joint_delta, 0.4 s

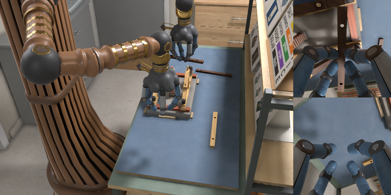R joints 70 85 -104 123 78 -80 39, 546 -339 221, 0 0 -100, 96 27 0, 37, tips 0 -28 179, 28 0 179, 0 29 179, -29 0 179. L joints 36 93 -113 116 81 -68 24, 573 100 193, 2 0 -100, -54 84 -1, 22, tips 0 20 178, 22 -1 179, 2 -22 179, -19 1 178. Torso joints 512. Base. Camera 759 -1334 1052, -21 76 -61, 97 22 -5

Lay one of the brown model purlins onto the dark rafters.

R500502503500503499500499t500500500i500501500m500500500r500500500 L508491492550475490673485t500494497i491505495m495507497r506494497 T497
